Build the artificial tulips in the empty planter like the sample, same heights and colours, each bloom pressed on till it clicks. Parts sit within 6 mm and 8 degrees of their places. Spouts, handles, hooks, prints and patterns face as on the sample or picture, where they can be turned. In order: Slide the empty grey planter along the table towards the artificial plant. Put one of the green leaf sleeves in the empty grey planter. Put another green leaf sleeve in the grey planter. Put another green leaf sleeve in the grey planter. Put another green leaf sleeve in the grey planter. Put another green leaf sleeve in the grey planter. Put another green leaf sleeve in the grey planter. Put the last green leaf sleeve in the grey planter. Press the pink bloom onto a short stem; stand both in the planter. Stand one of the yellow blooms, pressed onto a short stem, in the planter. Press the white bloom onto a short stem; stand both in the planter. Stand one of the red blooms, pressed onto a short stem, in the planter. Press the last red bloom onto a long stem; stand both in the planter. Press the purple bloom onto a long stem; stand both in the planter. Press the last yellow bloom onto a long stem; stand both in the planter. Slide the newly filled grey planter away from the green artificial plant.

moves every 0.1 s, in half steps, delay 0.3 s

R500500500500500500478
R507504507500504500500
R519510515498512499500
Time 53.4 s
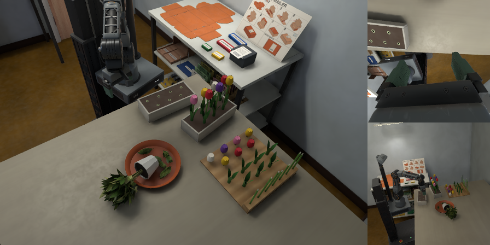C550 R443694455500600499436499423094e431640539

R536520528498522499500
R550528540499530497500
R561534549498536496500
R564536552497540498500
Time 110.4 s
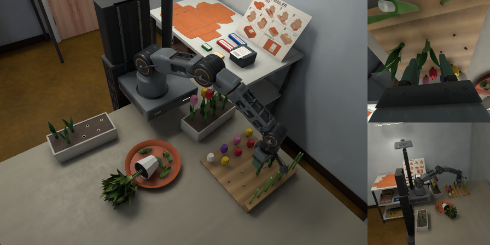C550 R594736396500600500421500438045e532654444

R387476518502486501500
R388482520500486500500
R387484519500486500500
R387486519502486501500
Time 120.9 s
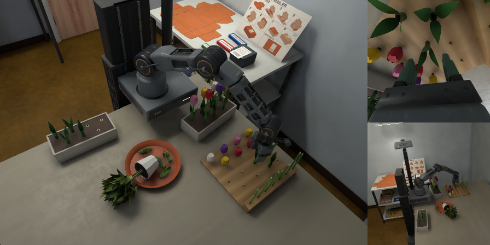C550 R595743410500600500514500401057e534650450

hold
hold
R500478500
R496458499
R476444498501508498500
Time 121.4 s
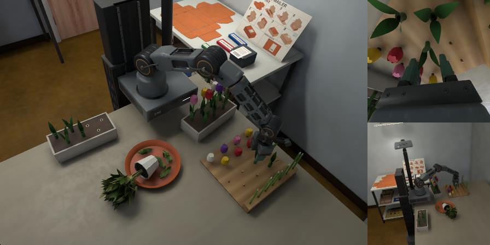C550 R595743410500600500514500401045e534650450

R449446495500516500500
R420450495500522500500
R402458497500526500500
R391466498500528500500
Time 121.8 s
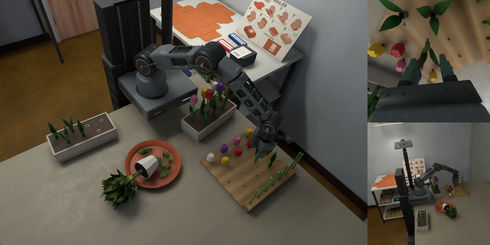C550 R593736409500600500512500401045e532645451

R387472500500528500500
R385476504502526501500
R386480507500526503500
R386482510500526503500
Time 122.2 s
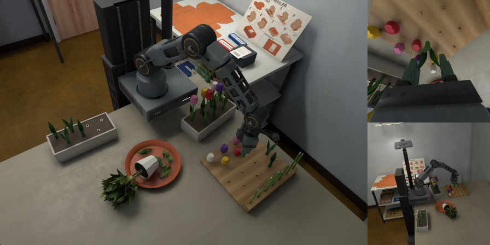C550 R574727409501600500494500400045e520629453

R385482512500528500500
R387484511500528500500
R386486513500526503500
R385488514500526503500
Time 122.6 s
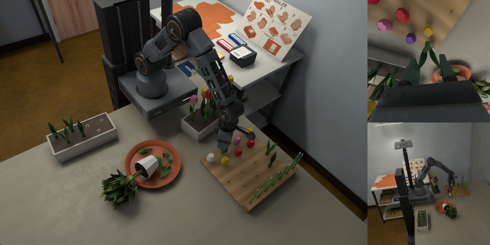C550 R550722410500600500475500403045e506617457

R385488517500526500500
R385488517500528500500
R387488518500528503500
R385490520500526503500
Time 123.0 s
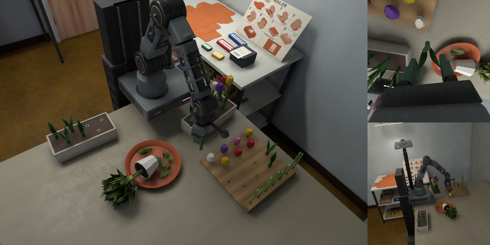C550 R526719413500600500457500410045e492610463

R387492521502526501500
R387492524502526501500
R387492524500526503500
R386494526499526502500
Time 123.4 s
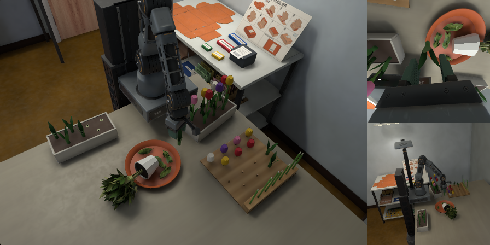C550 R503717417500600500440500420045e481605471

R386494526499528502500
R387494527502528501500
R389496528502526501500
R387496530500526503500
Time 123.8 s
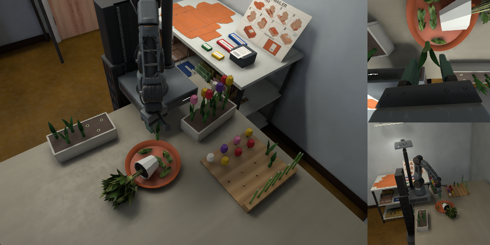C550 R482716422500600500427500431045e475603480

R386498531500526503500
R386498534500526503500
R386500534502528501500
R386502537502528501500
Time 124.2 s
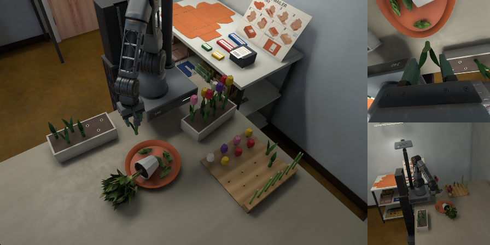C550 R456715429501600500414500449045e473603485

R386504537502526501500
R386508537500526503500
R389510537500526503500
R392516539502526501500
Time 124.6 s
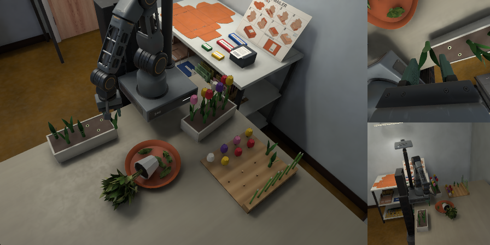C550 R433715437501600500406500467045e469603483

R401522539502524501500
R424530530502520501500
R452532519500514503500
R478520507500508503500
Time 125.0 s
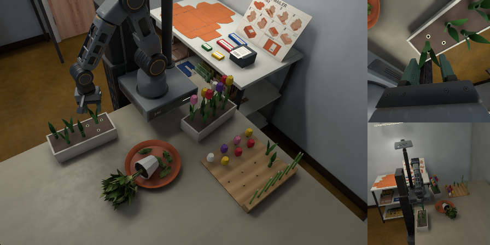C550 R410717445500600500401500485045e458605478

hold
R497500500
hold
hold
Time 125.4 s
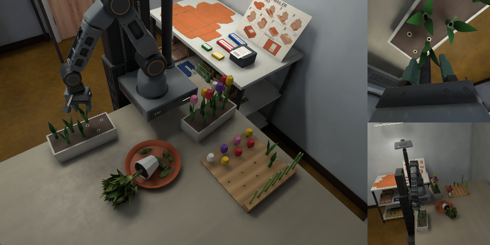C550 R399722450500600500400500496045e449608476

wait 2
R498516496
R497530495
R497532497
R498522499500500500509
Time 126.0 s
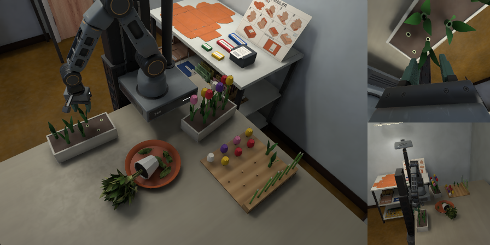C550 R399722450499600500400499497045e448608476

R500512500
R500504500
hold
hold
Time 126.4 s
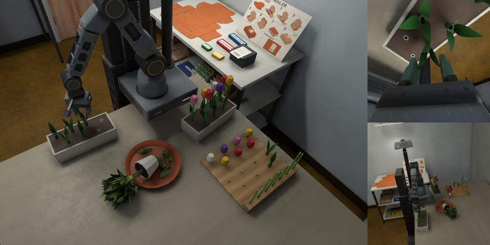C550 R398728449499600500400499497045e444611473

hold
hold
R500482500
R501464498500500500503
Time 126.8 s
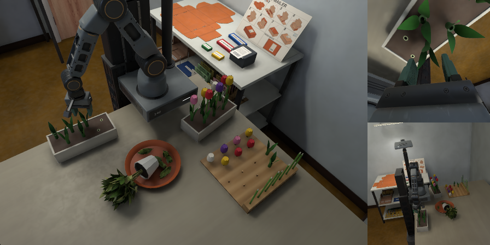C550 R398729449499600500400499496054e444611473

R507462495
R518472492500502500500
R543484481500504500500
R567490471500504500500
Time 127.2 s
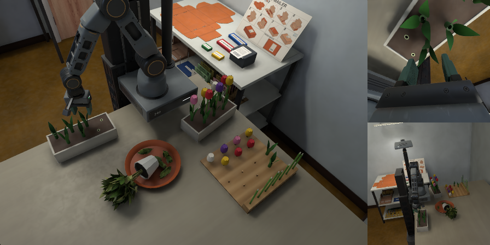C550 R398725449499600500400499497054e446609474

R588496462500504500500
R597498457500506500500
R603500457500506500500
R605500458500506500500
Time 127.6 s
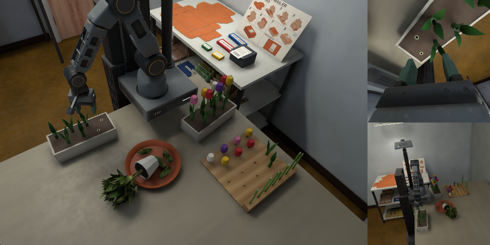C550 R405721446499600500400499498057e454607476

R605502461498506499500
R606502462500506497500
R608504463500506497500
R609504465501506498500
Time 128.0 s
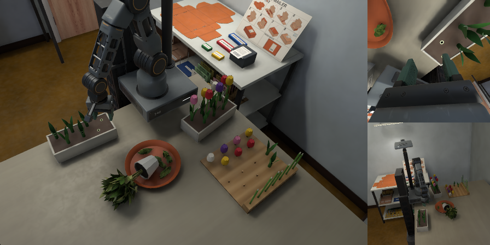C550 R428720437498600501400498503057e463605477

R608504466498506499500
R608506466498506499500
R608506469498506499500
R610506470500506497500
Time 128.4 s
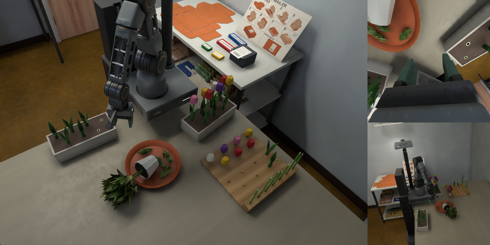C550 R450721429498600501400498507057e469604477

R609506472500506497500
R610506473500506497500
R610506473498506499500
R612508475500506500500
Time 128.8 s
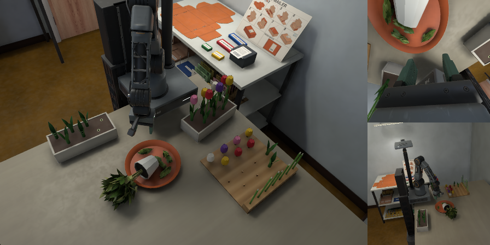C550 R470722423498600500401498511057e474604473

R612508477501506498500
R612508480500506497500
R613508482500506497500
R612510483500506497500
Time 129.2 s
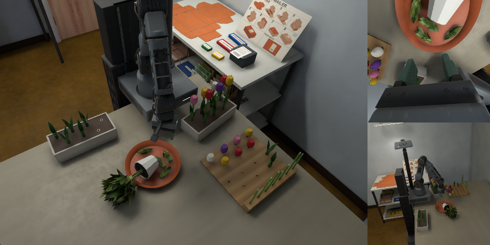C550 R495723417498600500401498516057e481607466

R612510486500506500500
R614508487500506500500
R614508490500506497500
R613510491500506497500
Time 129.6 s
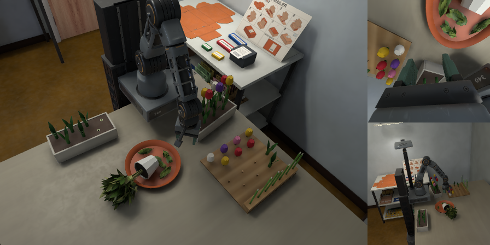C550 R518725413499600500402499520057e491610460

R612510496498506499500
R613510497498506499500
R614510503501506498500
R612512504501506498500
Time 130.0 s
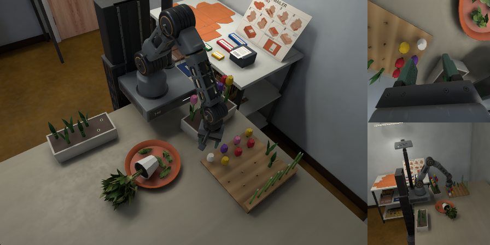C550 R542727411499600500403499525057e503617456

R614512508500506500500
R611512511498506499500
R610512516500506497500
R609512520500506497500
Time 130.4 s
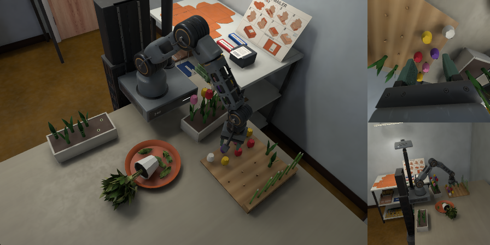C550 R565729412499600500404499529057e516625454

R610512526500506500500
R606512530500506500500
R602512535500506497500
R594512538500506497500
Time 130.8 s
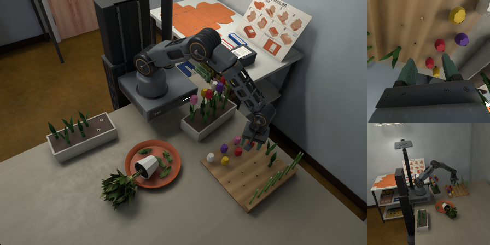C550 R589731415500600500406500533057e528637454

R572510536
R549506529500502500500
R524502515
hold
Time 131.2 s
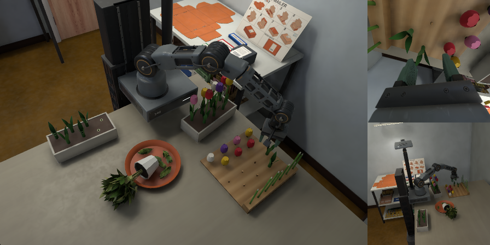C550 R610734422500600500407500538057e539652457

R501500498
hold
hold
hold
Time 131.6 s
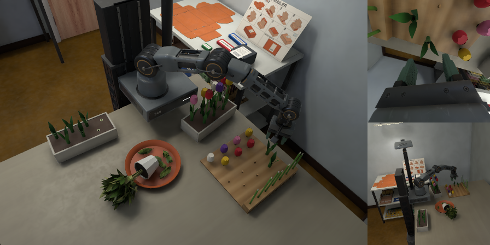C550 R617734426500600500408500539057e543659459

hold
R497518497
R494534498500502500500
R496542499
R498536499
R500522500
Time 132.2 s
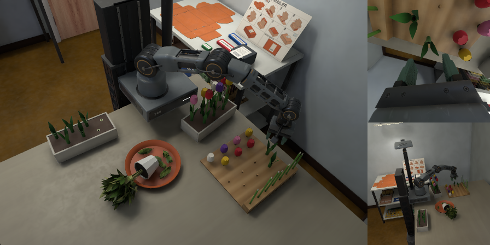C550 R617735426500600500408500538057e543659459

hold
hold
R500498500500500500486
hold
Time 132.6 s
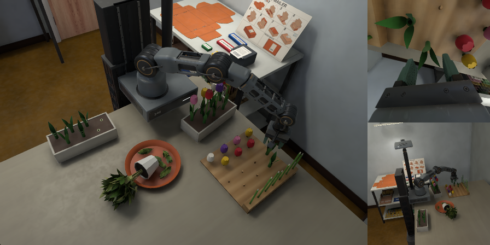C550 R616743426500600500408500539057e544663458

hold
hold
hold
hold
hold
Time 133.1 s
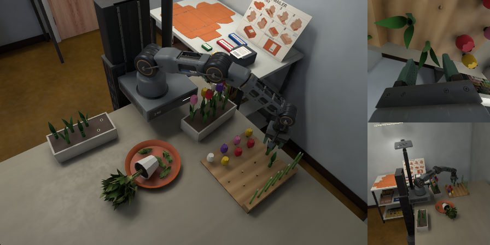C550 R616743426500600500408500539055e544663458

hold
R500480500
R497460497
R482446487
R463446473500502500500
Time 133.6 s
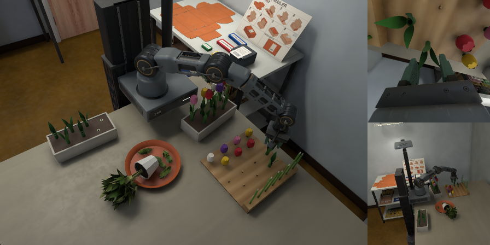C550 R616743426500600500408500539045e544663458

R436452461
R416460457500502500500
R402470458500504500500
R397476464
